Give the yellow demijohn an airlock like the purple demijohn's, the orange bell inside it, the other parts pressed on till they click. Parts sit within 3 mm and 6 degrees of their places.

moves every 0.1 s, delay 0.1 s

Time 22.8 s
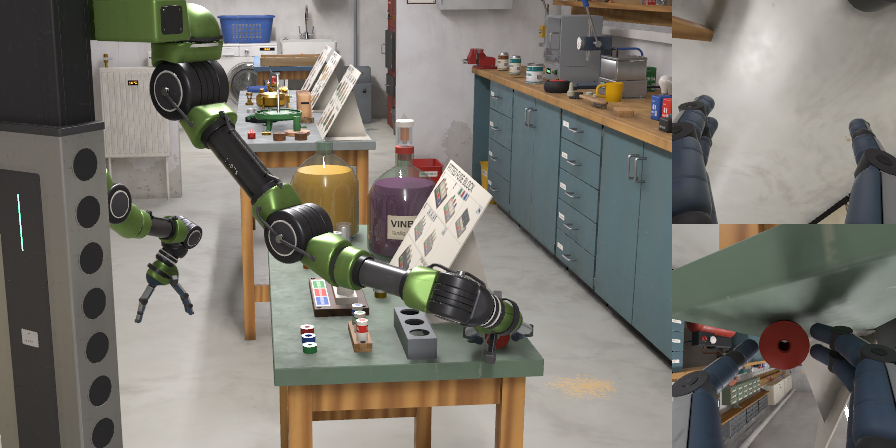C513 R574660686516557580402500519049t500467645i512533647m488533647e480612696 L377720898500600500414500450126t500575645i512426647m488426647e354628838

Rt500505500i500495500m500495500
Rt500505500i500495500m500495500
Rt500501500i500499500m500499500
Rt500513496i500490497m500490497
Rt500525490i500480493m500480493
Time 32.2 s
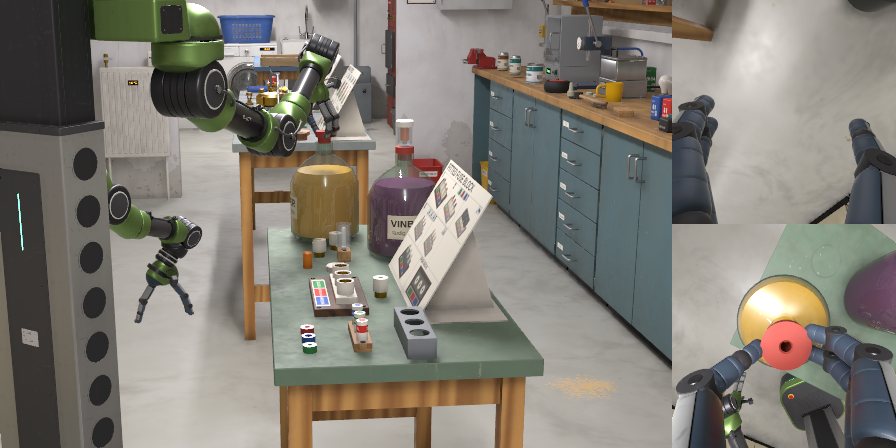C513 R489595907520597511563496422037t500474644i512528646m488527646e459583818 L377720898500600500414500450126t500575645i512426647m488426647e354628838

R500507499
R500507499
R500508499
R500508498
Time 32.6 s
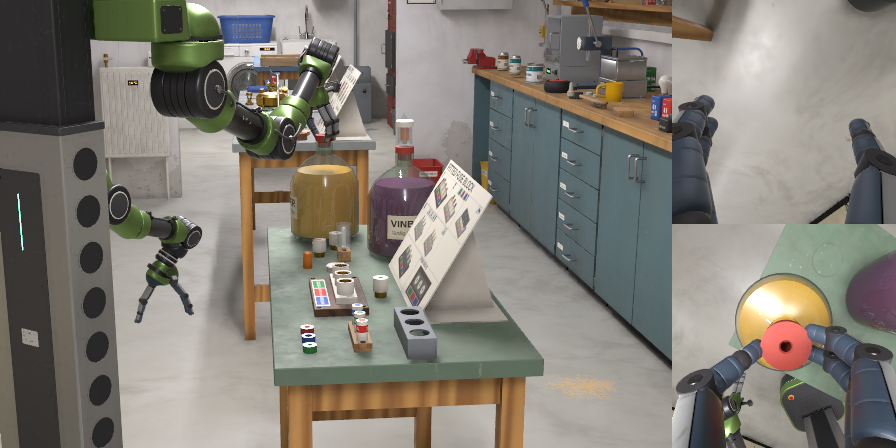C513 R489598907520597512563497422037t500474644i512528646m488527646e459585817 L377720898500600500414500450126t500575645i512426647m488426647e354628838

R500510498
R500511498499500500500
R500512499
R500513499
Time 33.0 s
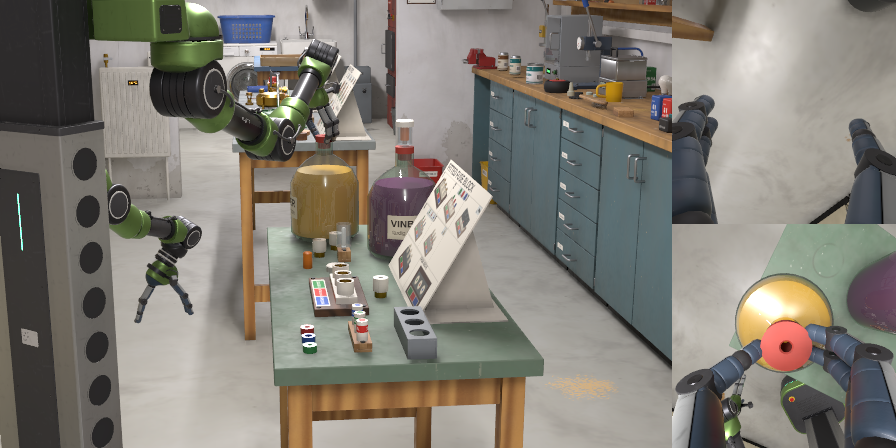C513 R489598907520597512563497422036t500474643i512528646m488527646e459586817 L376720898500600500414500450126t500575645i512426647m488426647e354628838

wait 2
R500513498
hold
R500513499498500501500
hold
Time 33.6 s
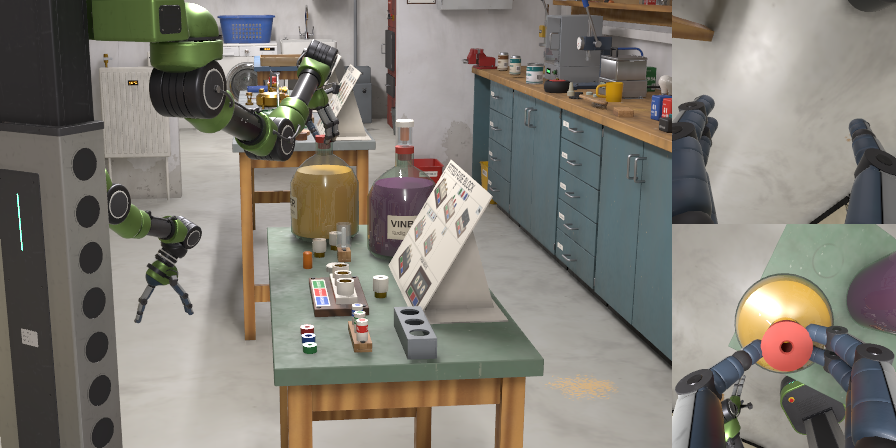C513 R489598907521597512563496422036t500475643i512528646m488527646e459586817 L376720898500600500414500450126t500575645i512426647m488426647e354628838

hold
hold
hold
R501510499
R501507499
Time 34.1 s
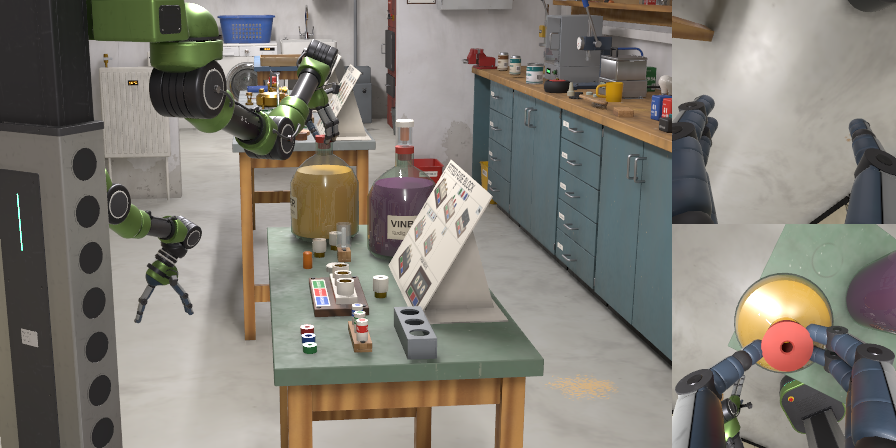C513 R489598907521597511563496422036t500475643i512529646m488528646e459585817 L377720898500600500414500450126t500575645i512426647m488426647e354628838

R501504499
R501501499
R501499499
R500498499500500500500
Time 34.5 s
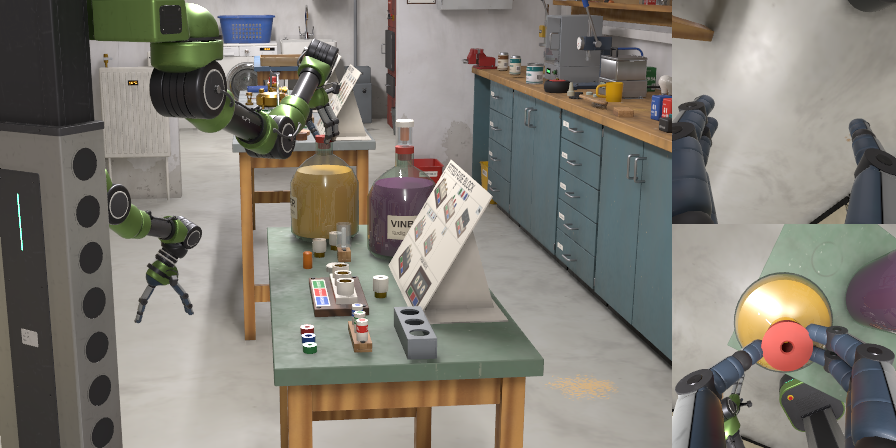C513 R489598907520597510563495422036t500475643i512528646m488528646e459584818 L377720898500600500414500450126t500575645i512426647m488426647e354628838

R500497499
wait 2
R500498499t500516495i500485496m500485496
R500499499t500501500i500499500m500499500
Rt500499500i500501500m500501500
R500497499t500498500i500502500m500503500
R500489499t500497500i500503500m500503500
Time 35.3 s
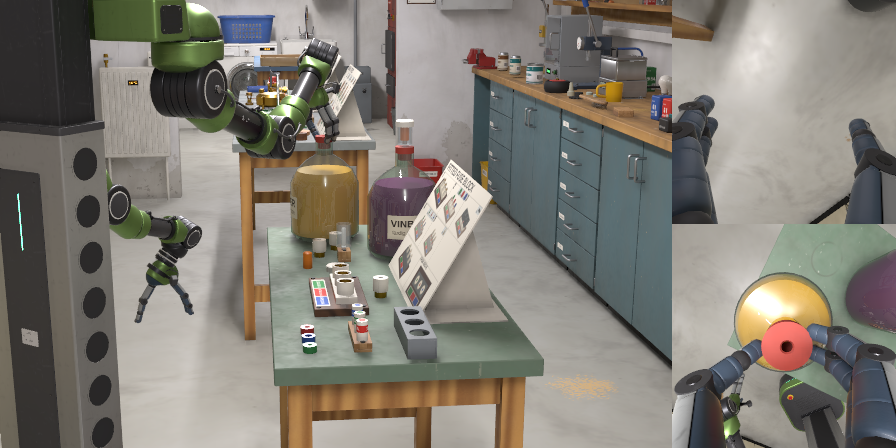C513 R489598907520597510563495422041t500473644i512530646m488530646e459584818 L377720898500600500414500450126t500575645i512426647m488426647e354628838

R500480497t500492501i500508500m500508500
R501471487501503500500t500489501m500508500
R502469475501506500500t500491501m500506500
R503475458502508500500t500495501
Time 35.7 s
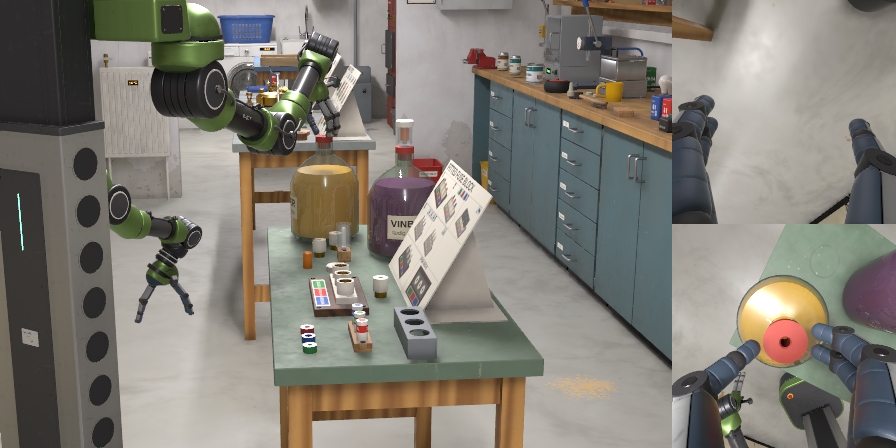C513 R489592906520597511562496422053t500466644i512536647m488536647e459582818 L377720898500600500414500450126t500575645i512426647m488426647e354628838

R504486447501509500500i500501500
R506505442501509500500
R507522444501508500500
R509537448501507500500
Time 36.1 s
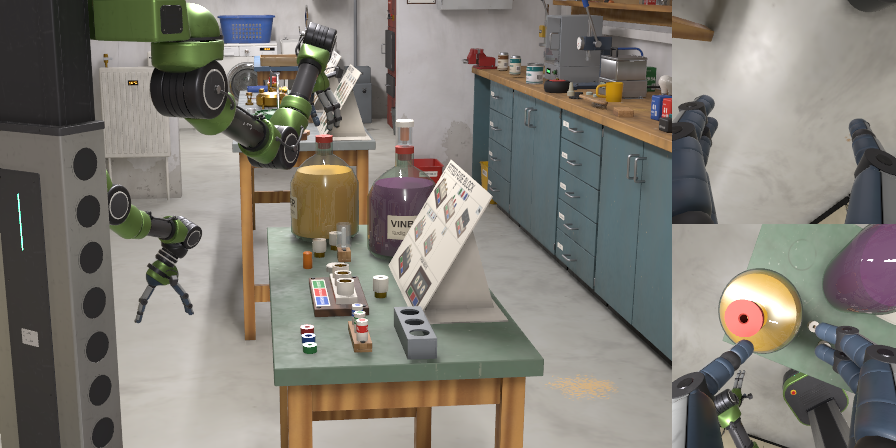C513 R491587890522597511554497416061t500461645i512538646m488538646e461592813 L377720898500600500414500450126t500575645i512426647m488426647e354628838

R510544452501506500500
R511547454500505500500
R511546455500504500500
R512545455500503500500
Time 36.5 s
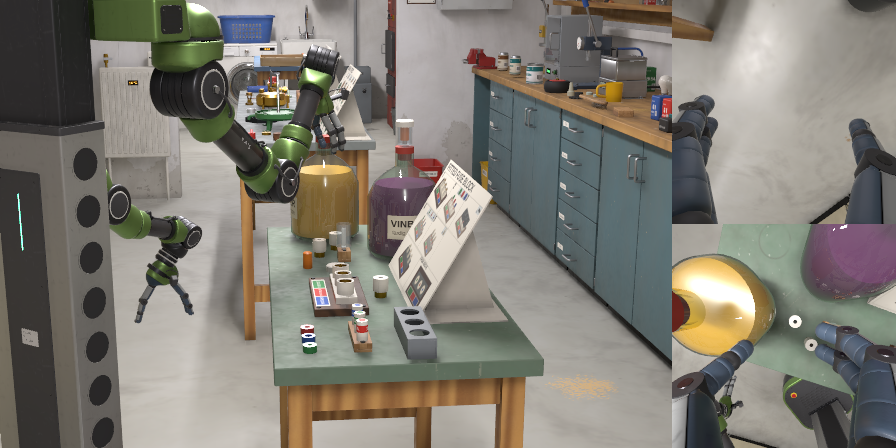C513 R495603871523597511547499412061t500461645i512538646m488538646e460613796 L377720898500600500414500450126t500575645i512426647m488426647e354628838

R513544455500503500500
R513543454500503500500
R512542455500503500500
R511538458500503500500
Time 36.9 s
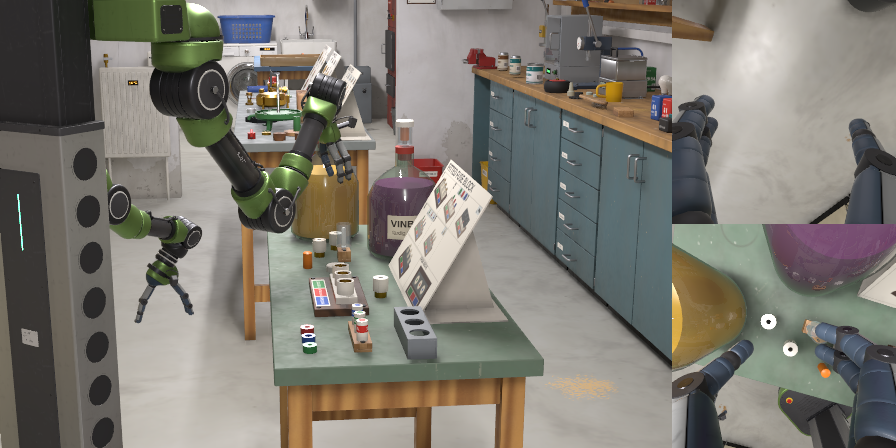C513 R499616858523597511544499410061t500461645i512538646m488538646e458622785 L377720898500600500414500450126t500575645i512426647m488426647e354628838

R509533465501503499500
R506527475
R503522484500502500500
R501513492
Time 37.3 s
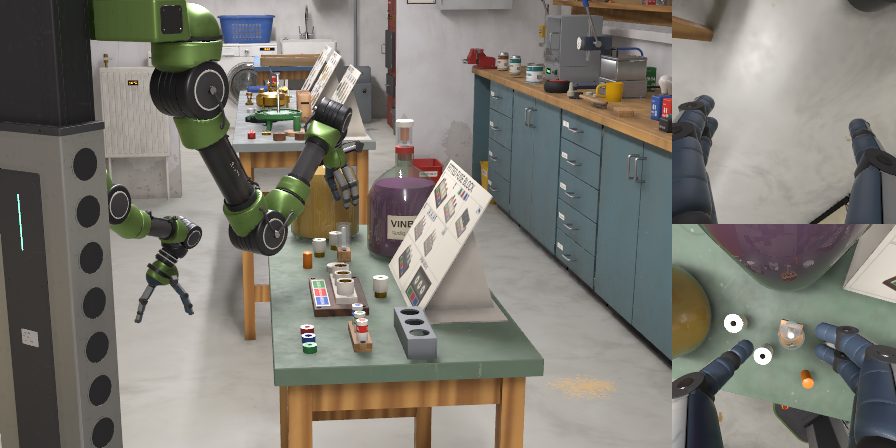C513 R502629845524596511541500409061t500461645i512538646m488538646e454630772 L377720898500600500414500450126t500575645i512426647m488426647e354628838

R500506497500501500500
hold
hold
hold
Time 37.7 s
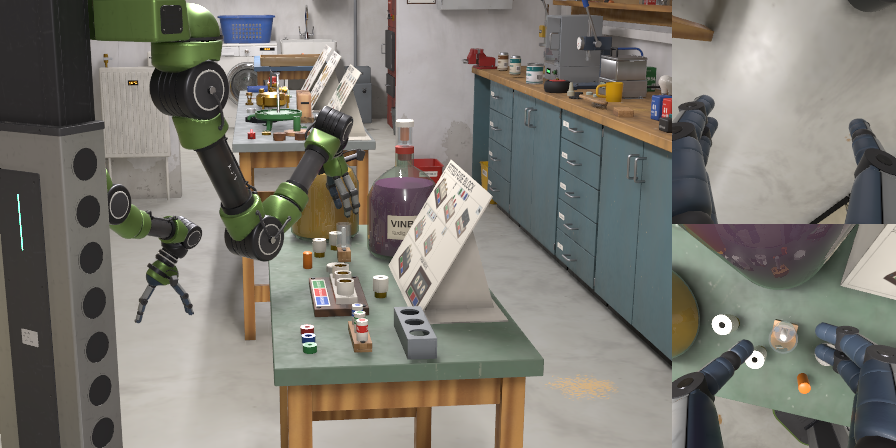C513 R503632843524596511540500408061t500461645i512538646m488538646e453632770 L377720898500600500414500450126t500575645i512426647m488426647e354628838

hold
hold
R499499500
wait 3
R498507500t500503500i500498500m500498500
R496516500t500514498i500490499m500490499
R496528500t500504500i500497500m500497500
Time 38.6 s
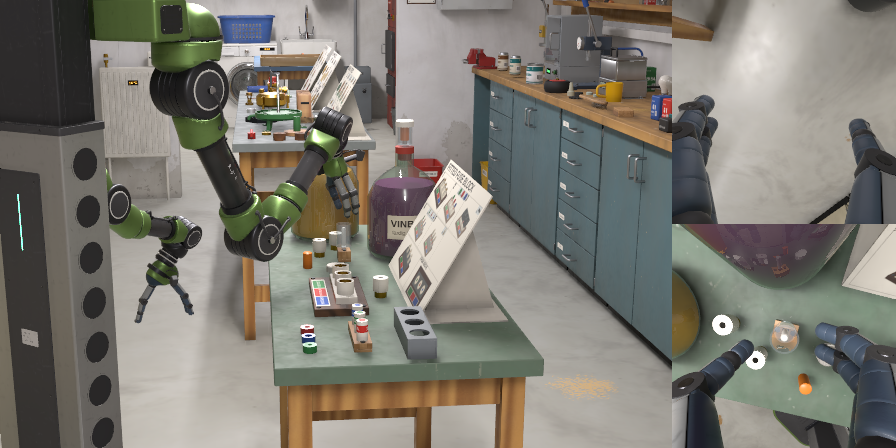C513 R503633844524596511540500408059t500462645i512538646m488538646e452632770 L377720898500600500414500450126t500575645i512426647m488426647e354628838

R497535500t500515497i500488498m500488498
R499538499t500496501i500501500m500501500
R499536499i500502501
R499528499500500500500i500505501m500505501
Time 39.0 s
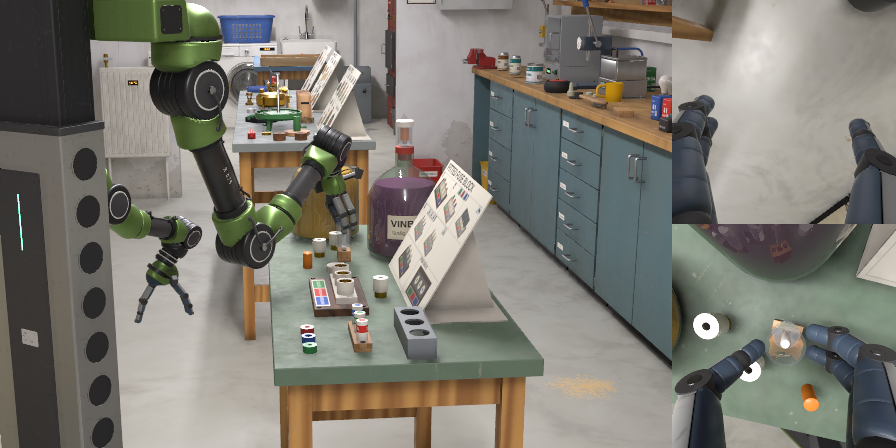C513 R502645844524597510540500408042t500471644i512530646m488530646e448635765 L377720898500600500414500450126t500575645i512426647m488426647e354628838

R499521499
R499512499
Rt500499500
hold
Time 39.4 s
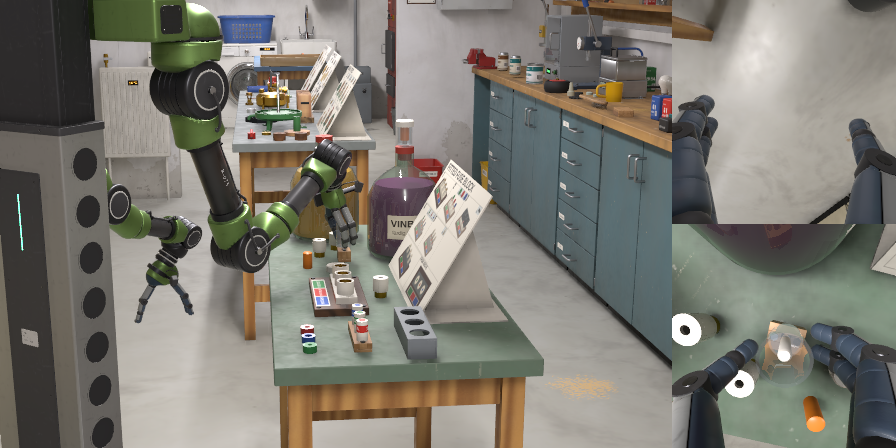C513 R502653844524597510540500408052t500466645i512534646m488534646e446636762 L377720898500600500414500450126t500575645i512426647m488426647e354628838

R500499500
hold
Rt500504500i500496500m500496500
Rt500505500i500495500m500495500
hold
Rt500505500i500495500m500495500
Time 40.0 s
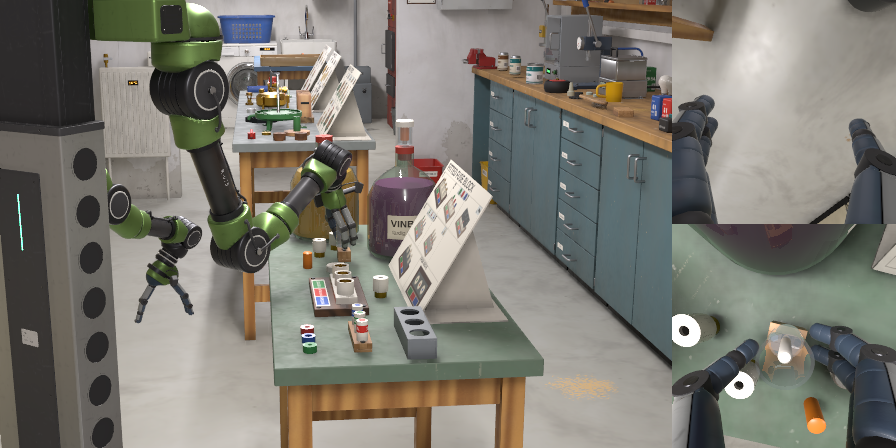C513 R502653844524597510540500408047t500468645i512532647m488531646e446636762 L377720898500600500414500450126t500575645i512426647m488426647e354628838

Rt500505500i500495500m500495500
Rt500505500i500495500m500495500
Rt500505500i500495500m500495500
Rt500505500i500495500m500495500
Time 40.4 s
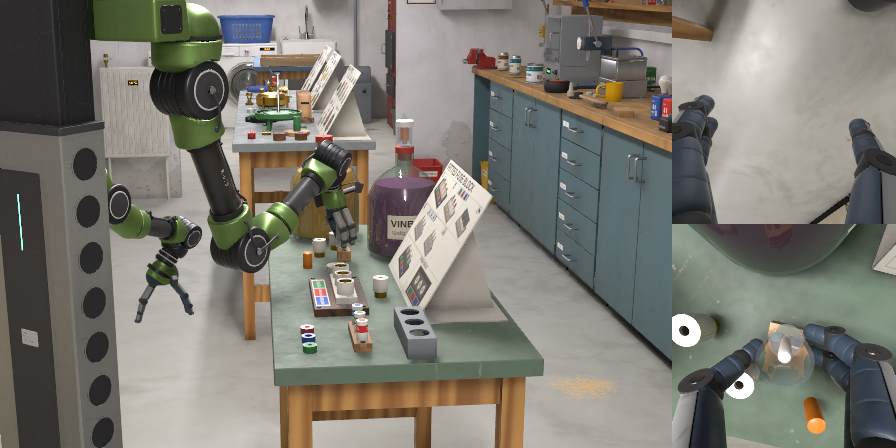C513 R502653844524597510540500408036t500473645i512526647m488526646e446636762 L377720898500600500414500450126t500575645i512426647m488426647e354628838

Rt500499500i500495500m500499500
Rt500512496i500491497m500491497
Rt500525489i500482493m500482493
Rt500530486i500479492m500478492
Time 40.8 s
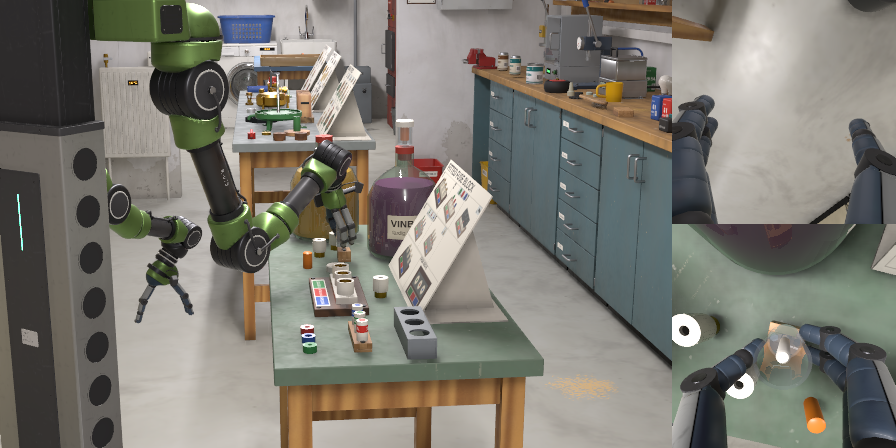C513 R502653844524597510540500408031t500475645i512523646m488523646e446636762 L377720898500600500414500450126t500575645i512426647m488426647e354628838

R499498499t500528487i500479492
R499489499t500527488i500478492m500478492
R499479500m500477492
R499465502t500526489
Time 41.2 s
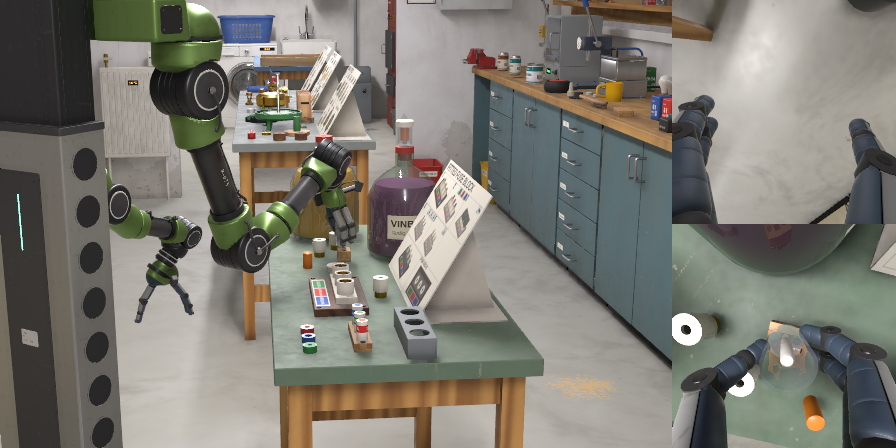C513 R502651844524597510540500408029t500478644i512523646m488523646e446636762 L377720898500600500414500450126t500575645i512426647m488426647e354628838

R498456506
R496448516499499500500
R493446525
R491445533
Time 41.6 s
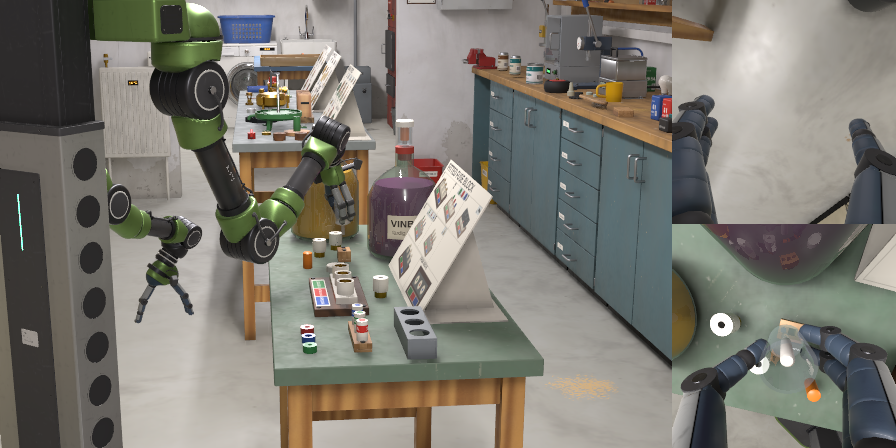C513 R501636847524597510540500409029t500478644i512523646m488523646e450633769 L377720898500600500414500450126t500575645i512426647m488426647e354628838

R489447538499498500500
R489448541
R490449542499497501500
R491449542500497501500
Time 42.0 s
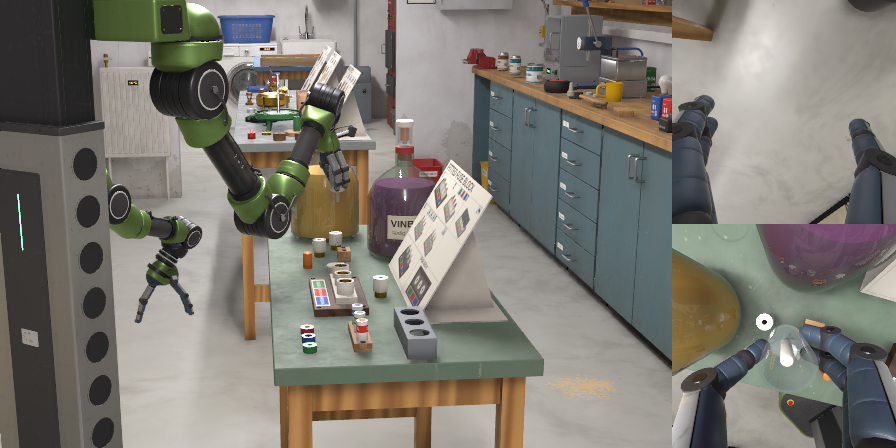C513 R498618861524597509542498409029t500478644i512523646m488523646e456623784 L377720898500600500414500450126t500575645i512426647m488426647e354628838

R491449542500496500500
R493448541500495500500
R494447540499494500500
R496446539499492500500
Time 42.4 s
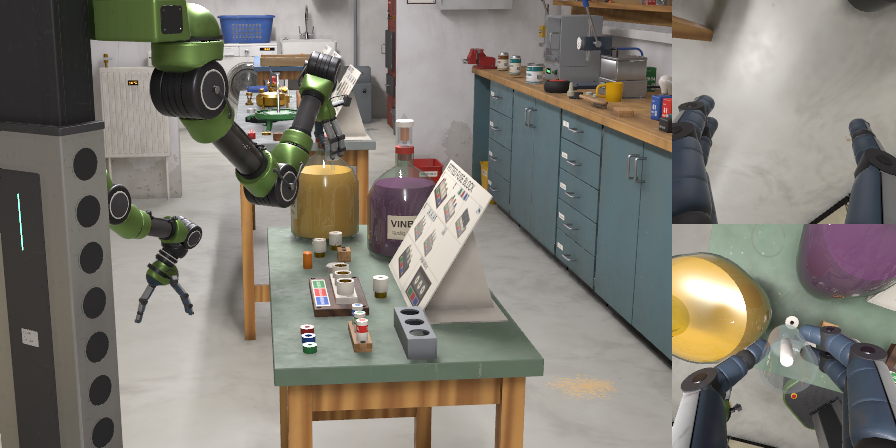C513 R495600876522597509547498412028t500478644i512523646m488523646e460609800 L377720898500600500414500450126t500575645i512426647m488426647e354628838

R496446539499490500500
R493451541499490500500
R489458545498491500500t500529487i500475490m500474490
R486469545499492499500t500530486i500474489m500473489
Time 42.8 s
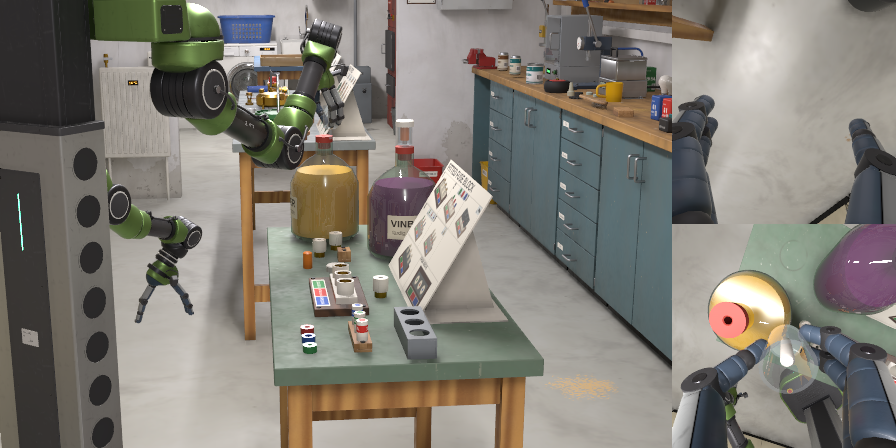C513 R493583890521597509556496417028t500478644i512523646m488523646e463590813 L377720898500600500414500450126t500575645i512426647m488426647e354628838

R485479542499494499500
R488492531500495499500
R492502521500497500500
hold
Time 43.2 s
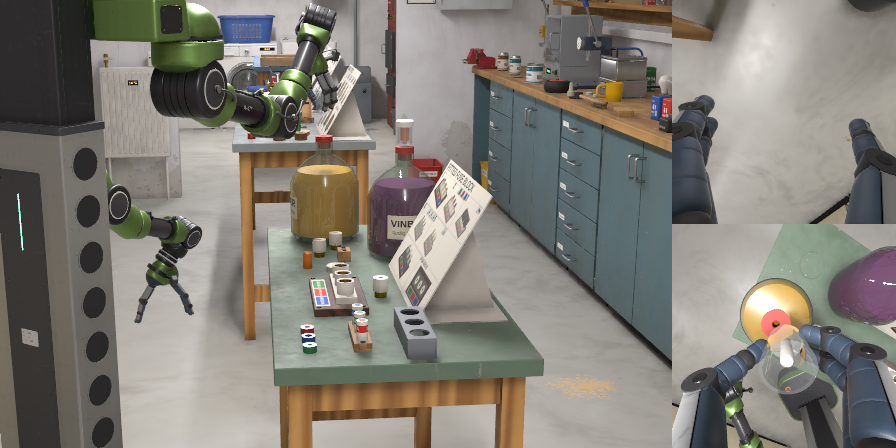C513 R488576904521597509562494422028t500478644i512523646m488523646e461573821 L377720898500600500414500450126t500575645i512426647m488426647e354628838

R499503503
hold
hold
hold
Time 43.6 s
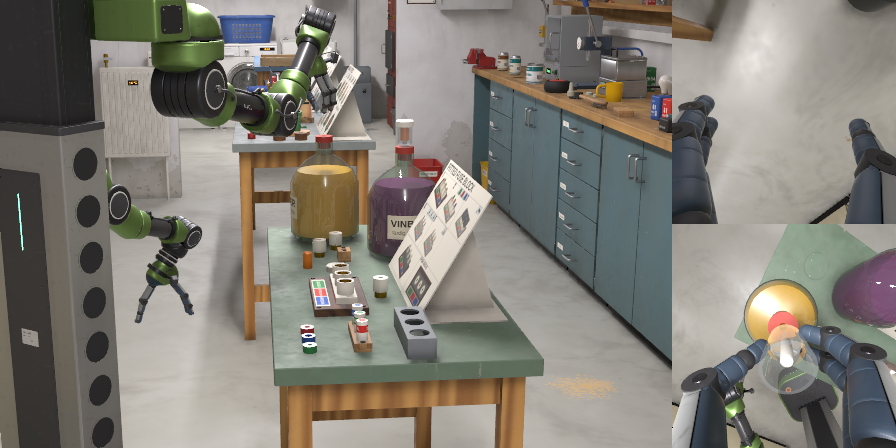C513 R488578906521597509563494422028t500478644i512523646m488523646e460572822 L377720898500600500414500450126t500575645i512426647m488426647e354628838

R500501499t500531485i500475490m500474490
R502507500501500501500
R503514501501500502500
R504517501501500503500
R503516500
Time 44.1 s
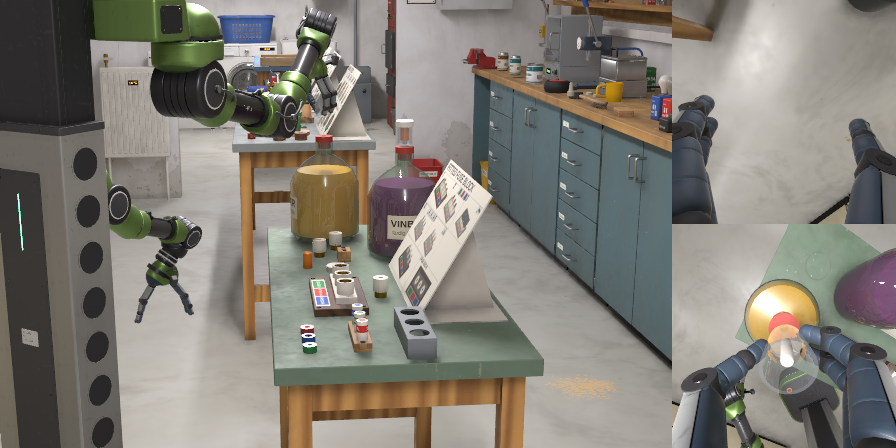C513 R488580907520598510563495422028t500478644i512523646m488523646e460573821 L377720898500600500414500450126t500575645i512426647m488426647e354628838

R502512500
R500508499
R500506499
R500507498
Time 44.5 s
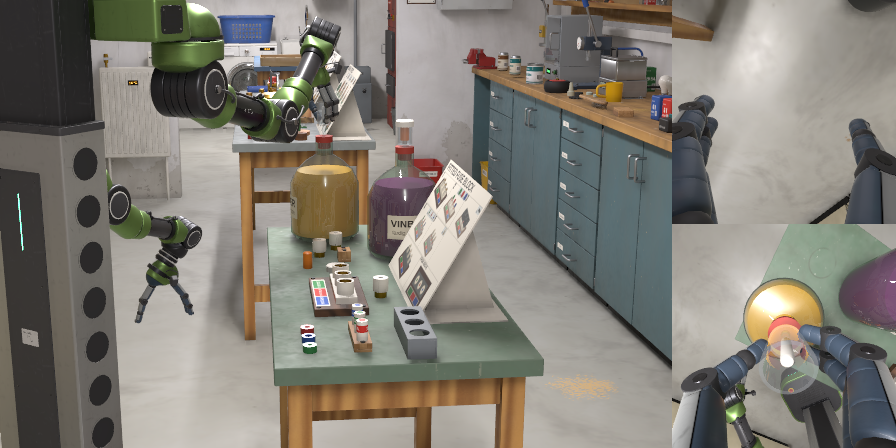C513 R489585907518598510563497422028t500478644i512523646m488523646e461575820 L377720898500600500414500450126t500575645i512426647m488426647e354628838

R500508498
R499508498
R499508499
R499507499
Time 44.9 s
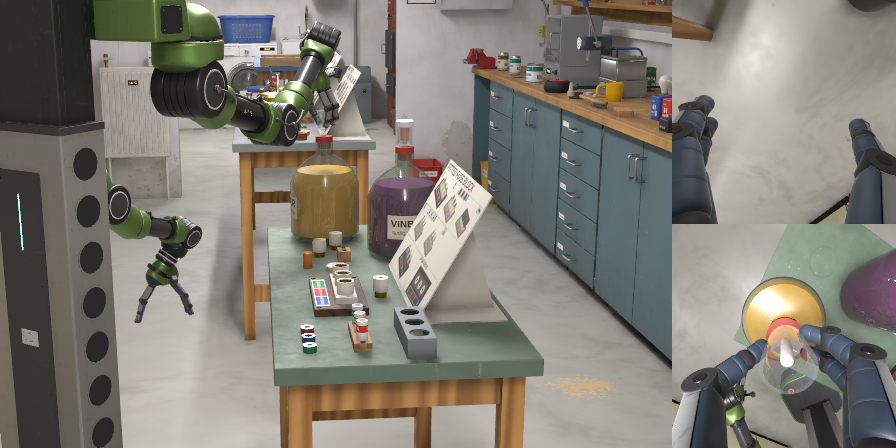C513 R489588907518598510563497422028t500478644i512523646m488523646e461577820 L377720898500600500414500450126t500575645i512426647m488426647e354628838

R500507499
R500507499
R500507499
R500508499
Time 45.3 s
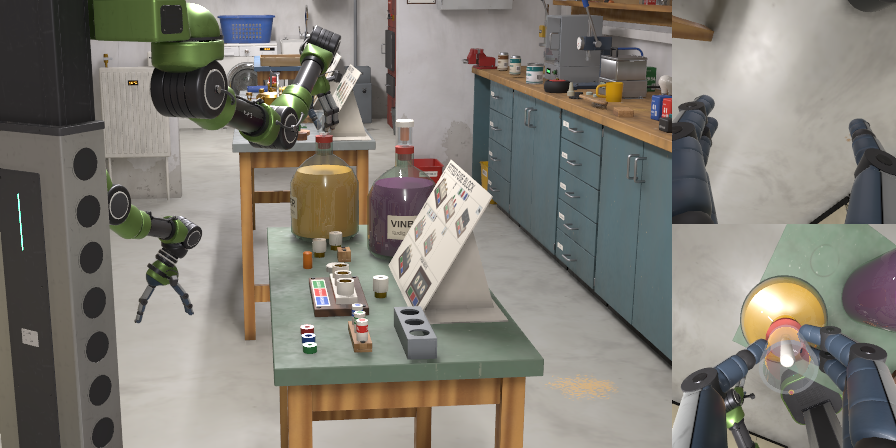C513 R489590907518598510563497422028t500478644i512523646m488523646e460579819 L377720898500600500414500450126t500575645i512426647m488426647e354628838

R499508499
R499509498
R500511499499500500500
R500512499
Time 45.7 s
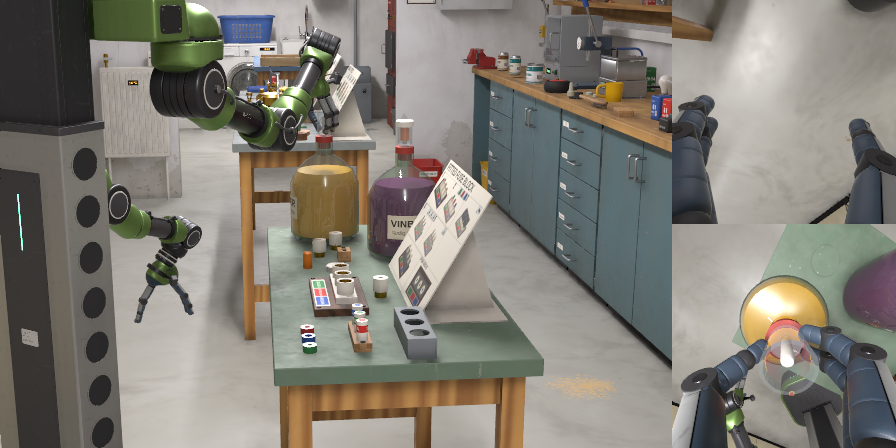C513 R489592907518598511563497422028t500478643i512523646m488523646e460580819 L377720898500600500414500450126t500575645i512426647m488426647e354628838

R500512499
R500512499499500500500
R500513499
hold
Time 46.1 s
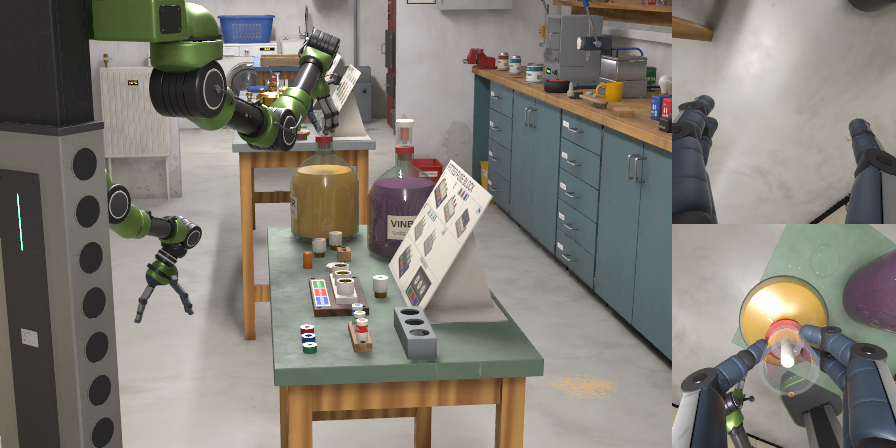C513 R489592907519598511563496422028t500479643i512523646m488523646e460580819 L377720898500600500414500450126t500575645i512426647m488426647e354628838

R500514499
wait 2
R501512498
R500509498
R500506499
R500502499
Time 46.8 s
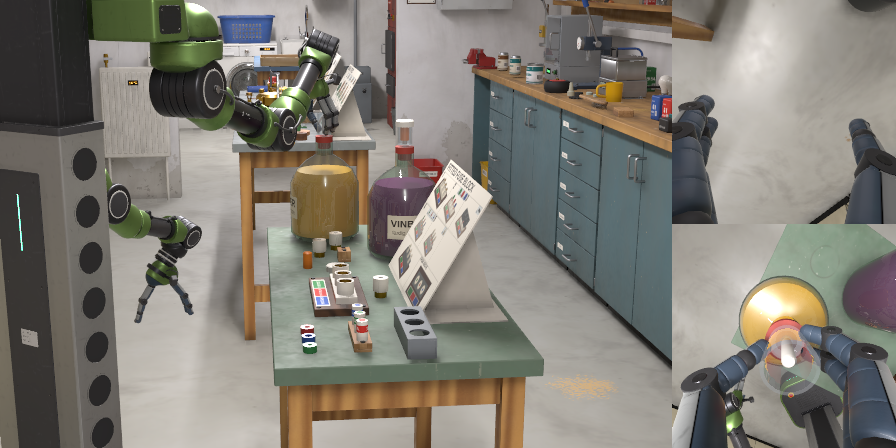C513 R489592907519598511563496422028t500479643i512523646m488524646e460580819 L377720898500600500414500450126t500575645i512426647m488426647e354628838

R500500499
R500498499499500500500
R500497499
hold
